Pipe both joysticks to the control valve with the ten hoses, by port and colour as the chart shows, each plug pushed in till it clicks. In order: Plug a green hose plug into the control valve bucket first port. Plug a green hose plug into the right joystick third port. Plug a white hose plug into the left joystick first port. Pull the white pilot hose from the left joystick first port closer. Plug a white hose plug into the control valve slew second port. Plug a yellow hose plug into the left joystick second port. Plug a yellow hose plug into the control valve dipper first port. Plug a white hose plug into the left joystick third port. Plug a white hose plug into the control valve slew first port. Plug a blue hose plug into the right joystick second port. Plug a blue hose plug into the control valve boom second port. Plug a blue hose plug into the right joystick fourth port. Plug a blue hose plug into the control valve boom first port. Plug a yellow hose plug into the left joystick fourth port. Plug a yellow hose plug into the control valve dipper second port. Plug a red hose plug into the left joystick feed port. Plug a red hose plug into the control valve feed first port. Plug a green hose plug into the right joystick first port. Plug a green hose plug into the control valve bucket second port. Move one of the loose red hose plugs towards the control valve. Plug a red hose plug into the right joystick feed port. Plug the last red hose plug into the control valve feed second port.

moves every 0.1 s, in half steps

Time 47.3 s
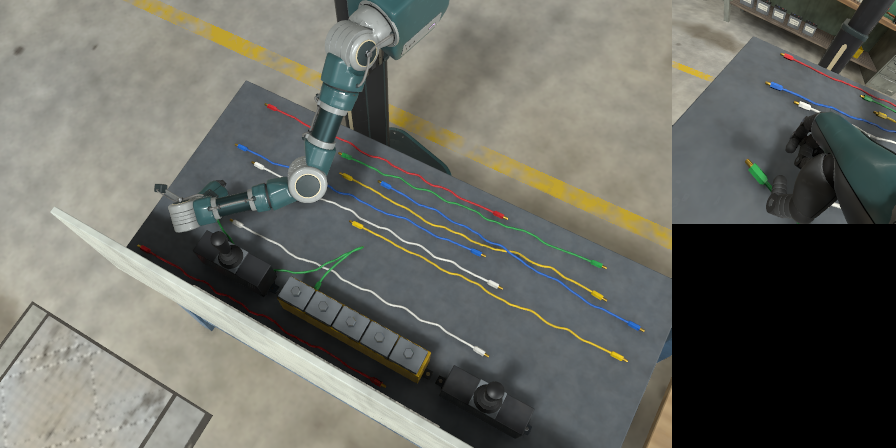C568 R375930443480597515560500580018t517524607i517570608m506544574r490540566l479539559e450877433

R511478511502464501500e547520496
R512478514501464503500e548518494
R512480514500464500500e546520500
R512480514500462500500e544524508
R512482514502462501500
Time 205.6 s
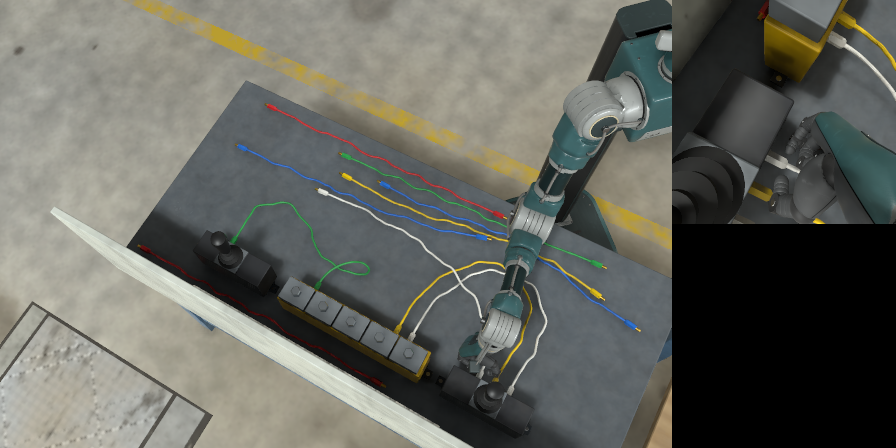C568 R556930321535581453426555540015t515526607i517568608m507543569r490540560l478540554e588898409

R505462524m499500506r500500503l501498504
R503452538r500500502l500500504
R490452559500506504500r500500502l500500504e487508531
R477460575503512508500r500500502e482510542
R464474585507518509500m500500501r500500502e483510545
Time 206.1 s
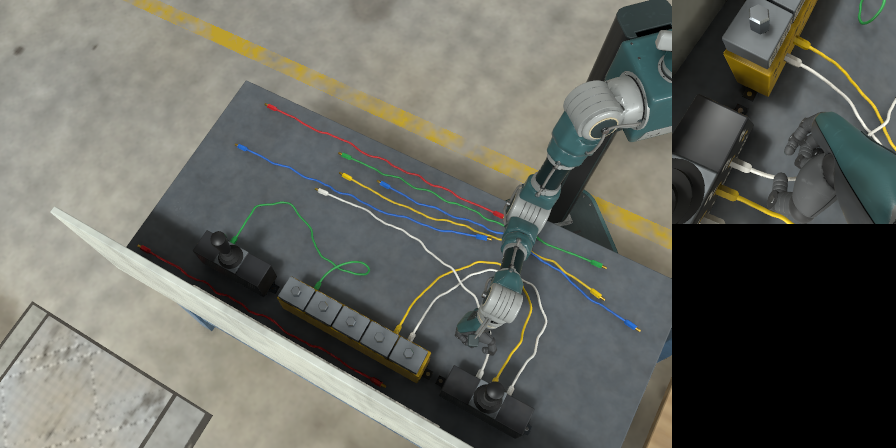C568 R552920335529583452427551545013t517527607i517567608m506544574r490540564l478539559e587900416

R458486584509522510500r500500502e488508545
R455494585508524512500r500500502e489508547
R455494585510524513500e489506547
R455494585511524511500e488504545
R453494585511524511500
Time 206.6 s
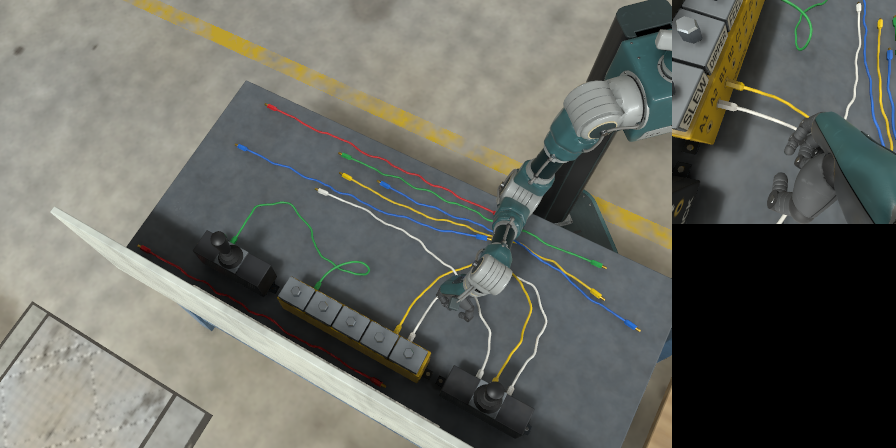C568 R539918357510589455434540564013t517527607i517567608m506543574r490540566l478539560e584902429

R453496585511524511500
R453494585511524511500e518508519
R455494585513522510500e535510500
R458494584513524510500e531508498
R456496583513524510500e516504503
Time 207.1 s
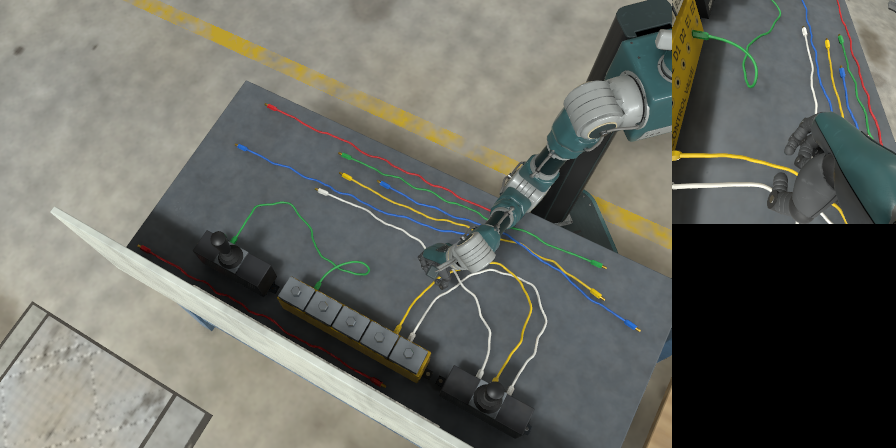C568 R525917380492593464447526580013t517527607i517567608m506543574r490540566l478539560e588904434

R455496581513524510500e504502506
R462496571512520507500e498500506
R470496555508516506500e494500504
R485498531506510502500e495498502
R495498511e496498498
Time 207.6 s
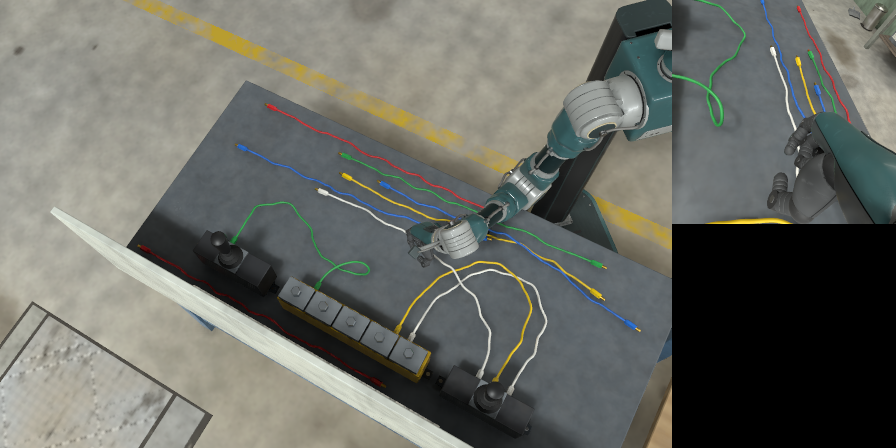C568 R517917394484595473457518589013t517527607i517567608m506543574r490540566l478539560e589905435

hold
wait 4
R503500499
hold
hold
hold
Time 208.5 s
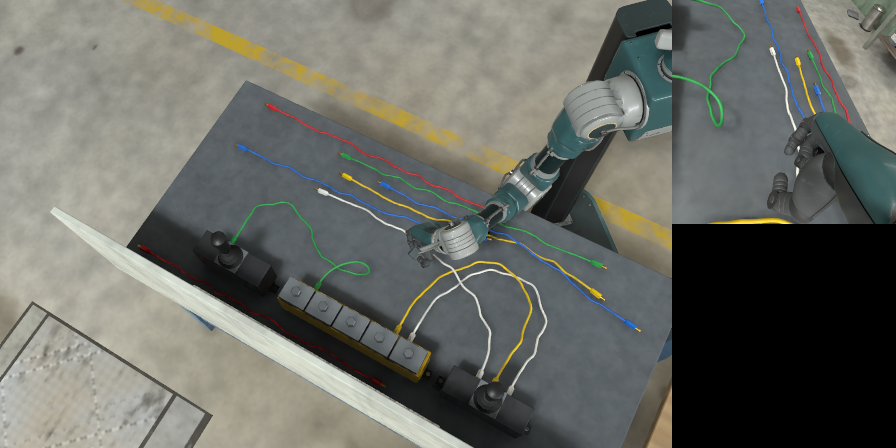C568 R517917394484595474458517589013t517527607i517567608m506544574r490540566l478539560e589904435

B501497500
B504488502
B509476503
B512466504
B513463505
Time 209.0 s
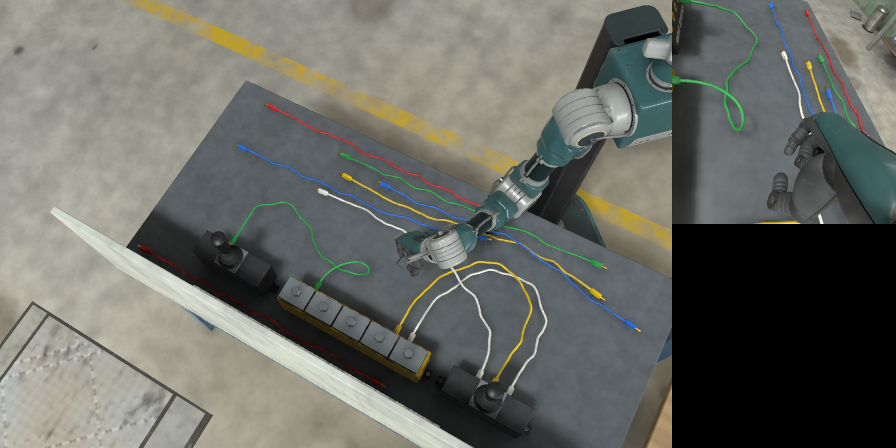C568 R508917386484595473457518589013t517527607i517567608m506543574r490540566l478539560e581904430

B512467505
B509476503
hold
hold
hold
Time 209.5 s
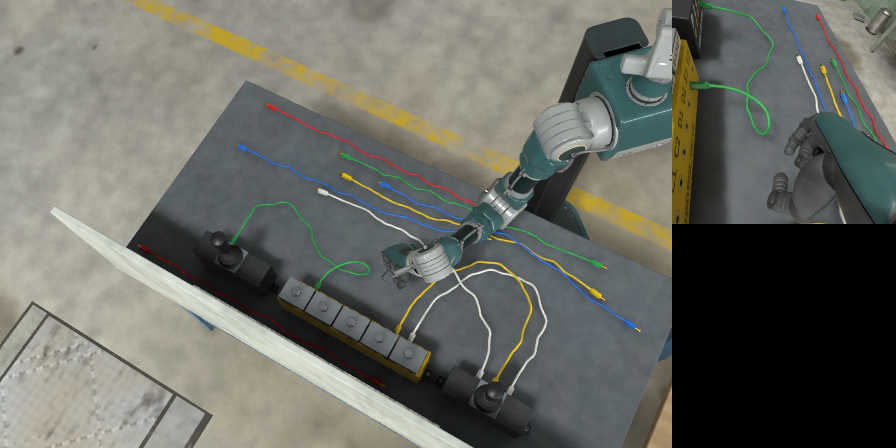C568 R502916381484595473456517588013t517527607i517567608m506544574r490540566l479539560e573904423

hold
hold
hold
hold
hold
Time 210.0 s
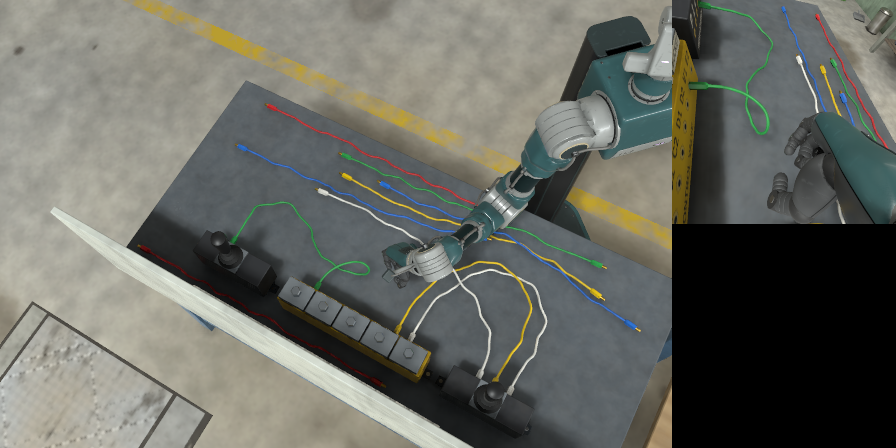C568 R502917381484595473456518588013t517527607i517567608m506543574r490540566l479539560e573904423

hold
hold
hold
R494500515502508501500
R485500531502516501500e502500490
R475502548504522502500e500500489
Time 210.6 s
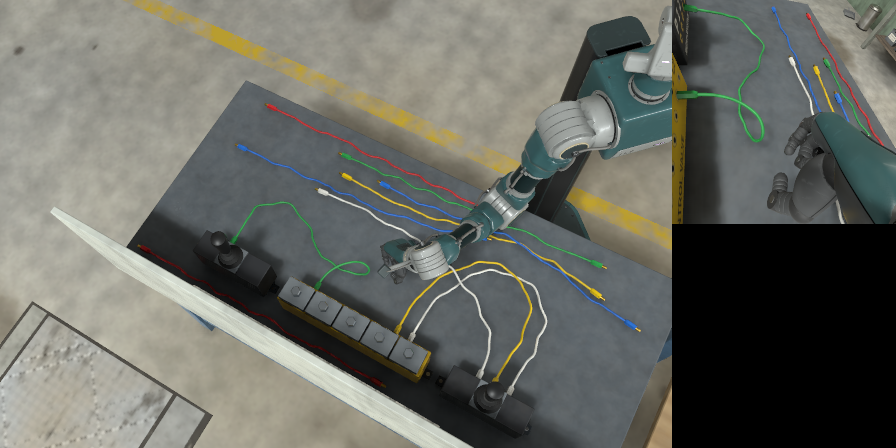C568 R499917385482595476463516591013t517527607i517567608m506543574r490540566l479539560e573904422

R470502561504524502500e497498492
R458502578504528502500e499498482
R452504588506528502500e502496464
R451506595506528502500e499494452
R451504595506528500500e489488448
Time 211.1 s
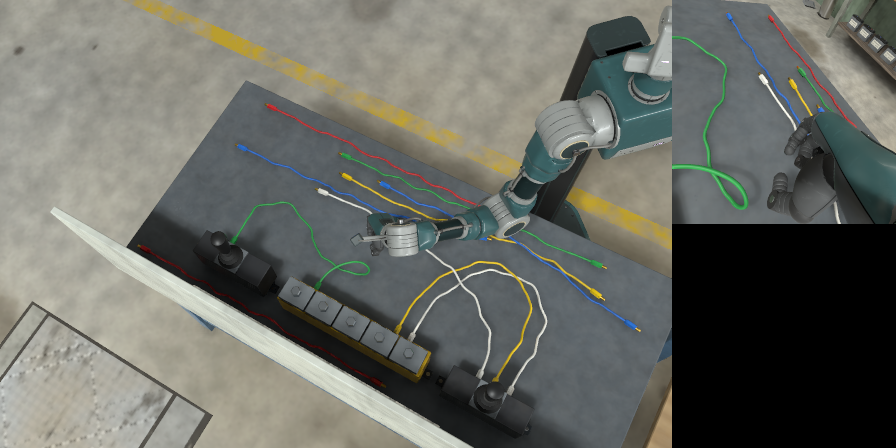C568 R488918404476596484484513598013t517527607i517567608m506544574r490540566l479539560e573904416

R451504595506528500500e476482444
R451504595506528500500e465478450
R451506595506528500500e451478477
R450504594506528500500e439478507
R449504596506528500500e433478526
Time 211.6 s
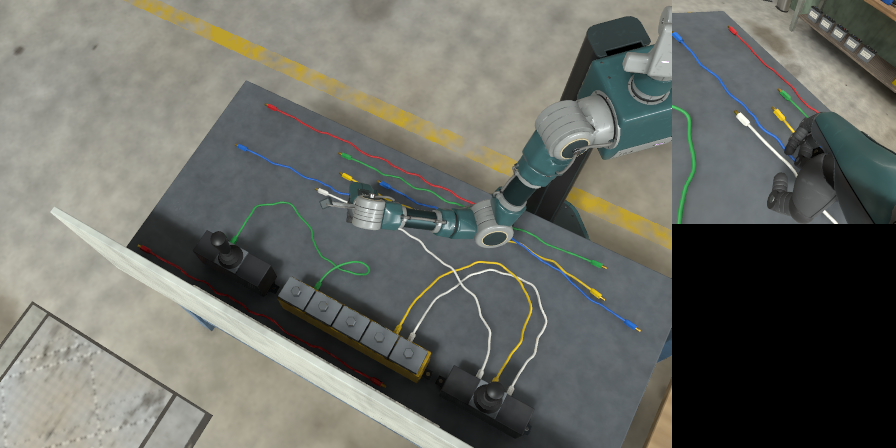C568 R472920432474597496512507599013t517527607i517567608m506544574r490540566l479539560e563899408

R450508592506528500500e432476532
R453524585506528500500
R461544572506528500500
R473558547506528500500
R488562523505526498500
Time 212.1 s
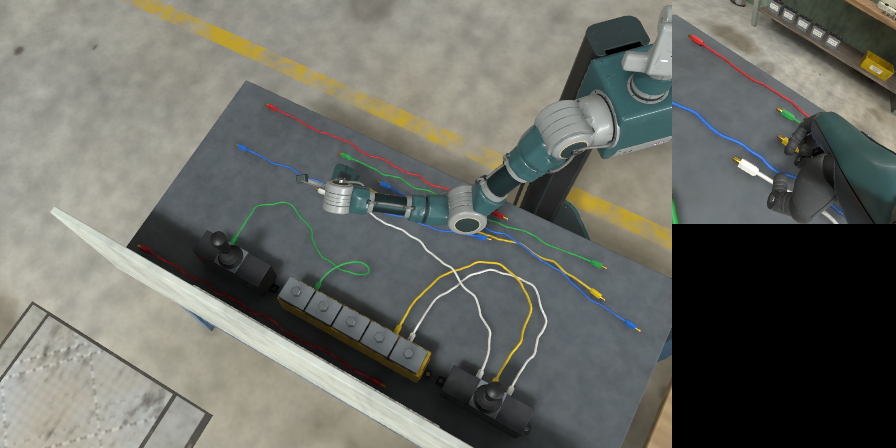C568 R462931450475597507537502593013t517527607i517567608m506544574r490540566l479539560e548893415

R497550507505522498500
R500534500504518500500
R503516499502512501500
hold
hold
hold
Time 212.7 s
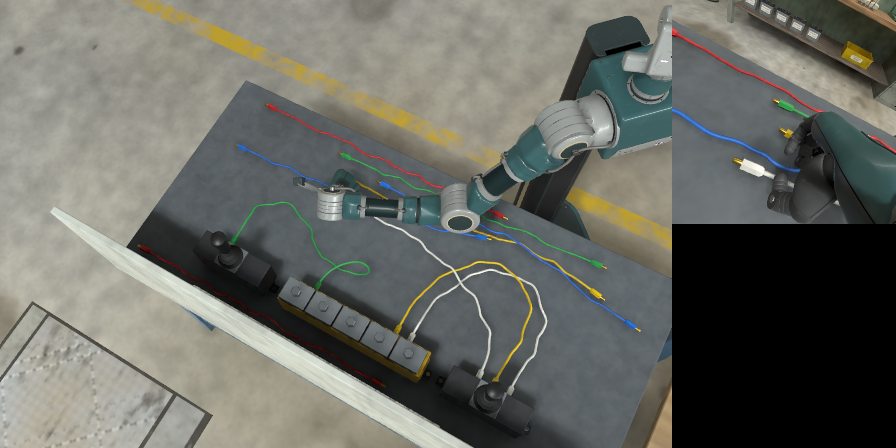C568 R462937451477597512547500588013t517527607i517567608m506544574r490540566l479539560e544890415

hold
R488504502500498500500
R474508504t500503499i500497499m500500499r500500499l500500499
R468512504500496500500t500501500i500498500m501500500r500501500l501500500
R472520504t501503498i501496498m500500499r500500499l500500499
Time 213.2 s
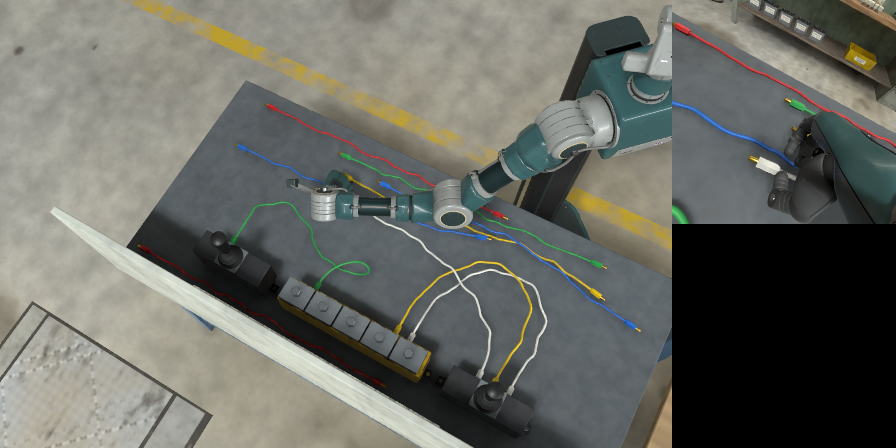C568 R456940452477597512545500589010t517529606i517565608m506543574r490540566l479539559e540887417

R483522504500496500500t501500500i500499500m500500501r500500501l500500501
R494520500499496502500i500501500
R497512492t500499501
R495504485i500501500
R493498482
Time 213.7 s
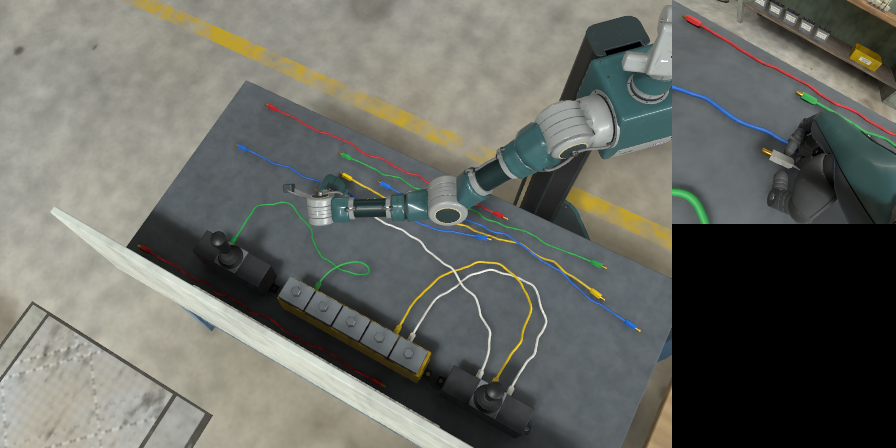C568 R453944450477597511544500590010t518529607i518565607m506543574r490540566l478539560e536884418

R494498484
R499500491
R503504499
hold
hold
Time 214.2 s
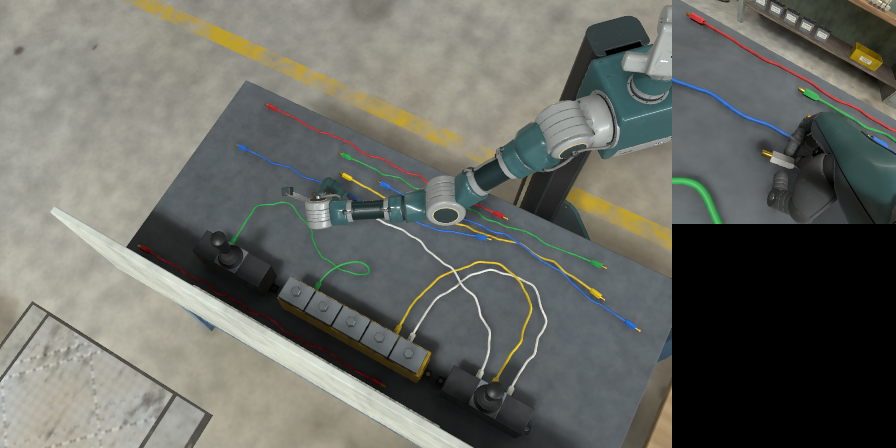C568 R452945448477597511544500590010t518529607i518565607m506543574r490540566l478539560e535882417

hold
hold
hold
R506496500
hold
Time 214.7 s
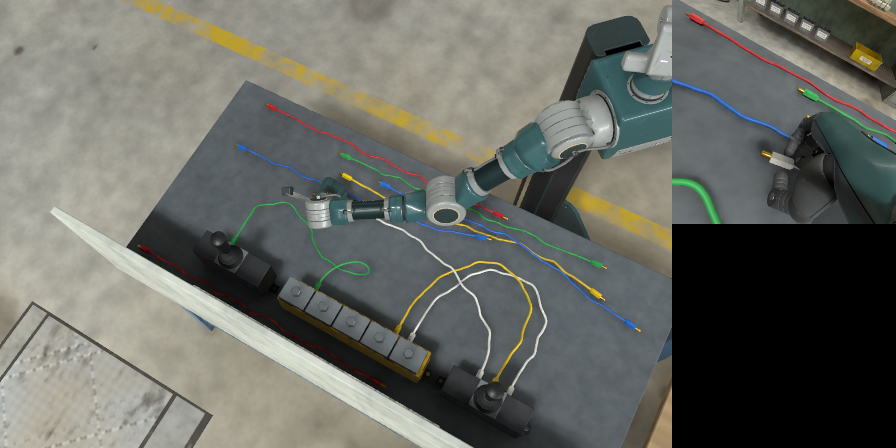C568 R453944449477597511544500590010t518529607i518565607m506543574r490540566l478539560e535883417

R505498498
hold
hold
hold
R502500501
R501502503
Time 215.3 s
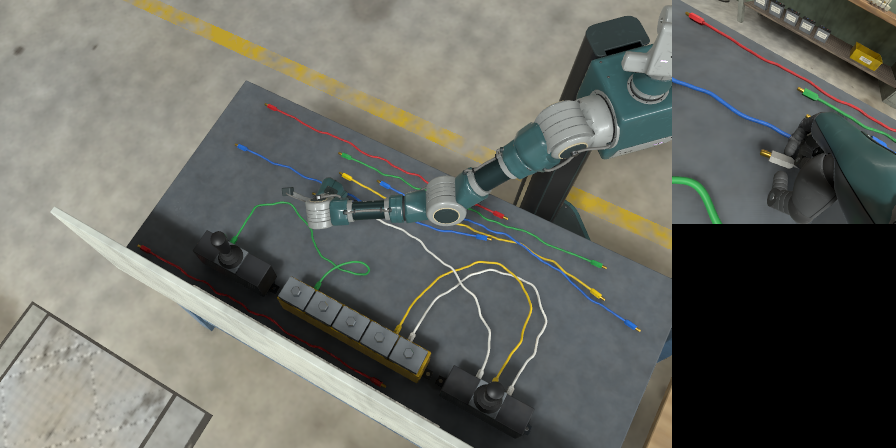C568 R453945448477597511544500590010t518529607i518565607m506543574r490540566l478539560e535883417

R504504502
R504504502
R504504500
R504498500t499499500
hold
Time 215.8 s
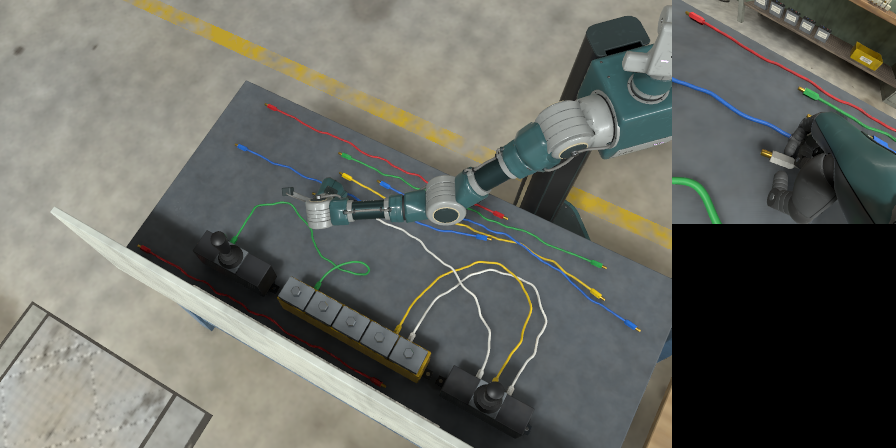C568 R453945449476597511544500590010t518529606i518565607m506543574r490540566l478539560e535883417

hold
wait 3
Rt500504500i500496500
Rt500505500
R504496502i500495500
R504496502497502501500i500495500
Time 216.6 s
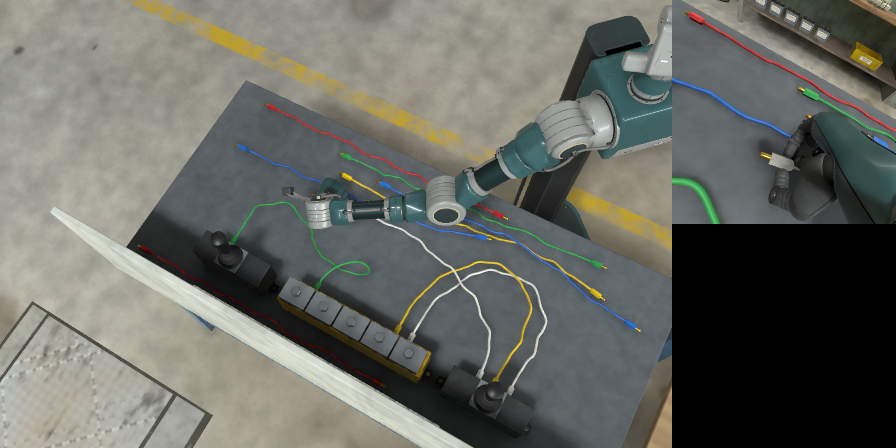C568 R453945449477597511544500590005t517533606i518562608m506543574r490540566l478539560e535883417

hold
R503498499497500501500t500497500i500499500
Rt501507496i502492495m500500498r500500498l501500498
Rt502517491i503485490m500500497r500500497l501500497
Rt503523487i504480486m500500497
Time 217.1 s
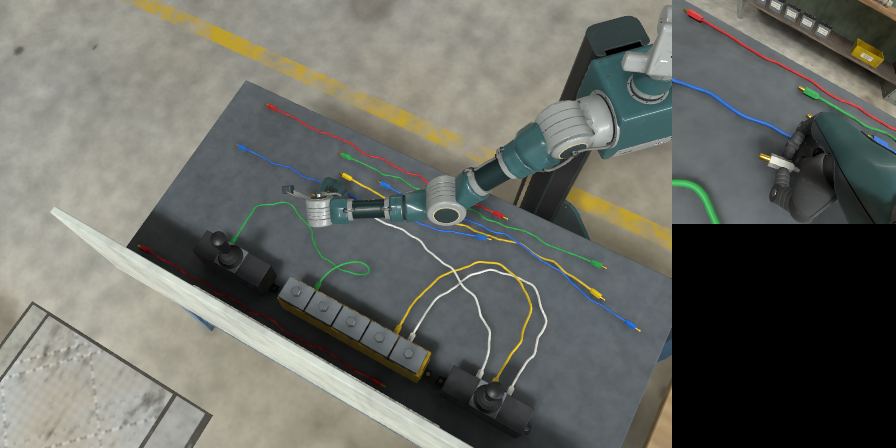C568 R453945449476597509544502590001t518534605i519557606m506543573r490540565l479539558e536883417

Ri503482488m500500497r500500497l501500497
Rt503522487i503479487m500500497r500500497
Ri504479486m500500497r500500497l500500498
Rm500500497r500500497l500500498
Rt503521486m500500497l500500498
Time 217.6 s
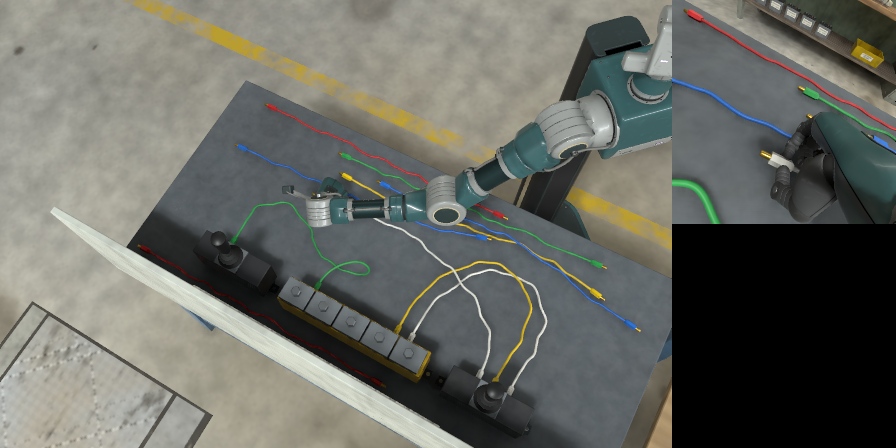C568 R453945449476597509544502590000t518536606i519557607m506543568r490540560l479539555e536883417

Rm500500497r500501497l500501498
hold
Rm500501497l500501498
R504492500r500501498
R504482500
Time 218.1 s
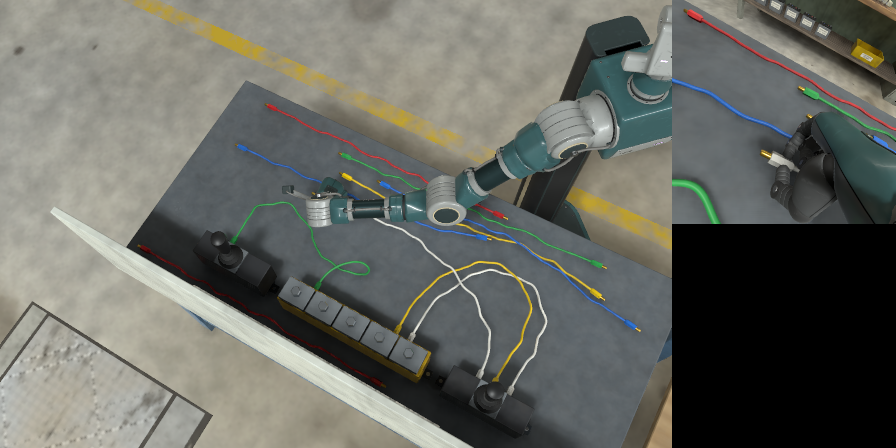C568 R453944449476597509544502590000t518536605i518557607m506544564r490541557l479541552e536883417

R505468498502492501500
R509454495503484499500m500501499r499501499l500501499
R518442484503478499500
R527434472504474500500
R543438455505472498500
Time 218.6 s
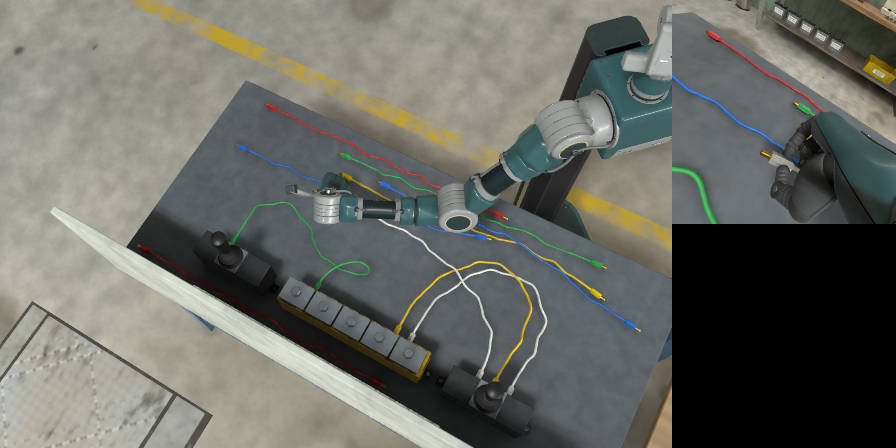C568 R455934446475597508532501595000t518536605i518557607m506545562r490542556l478542551e544889414

R555448443505472498500
R561462432504472500500
R563474427504472500500
R566484426505472498500
R565488428504474500500
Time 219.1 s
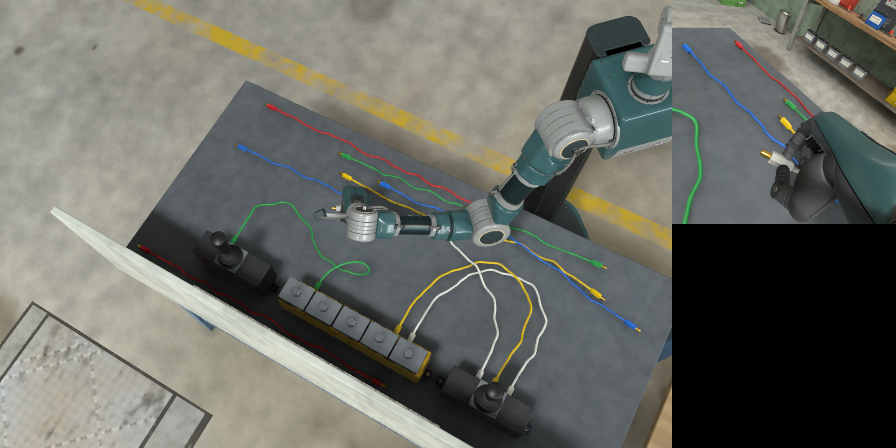C568 R471922427475597505504496600000t518536605i518557607m506545562r490542556l478542551e563899408

R565490428504474500500
R566492426504472500500
R566494426504472500500e565516499
R566496426504472500500
R565498428504472500500
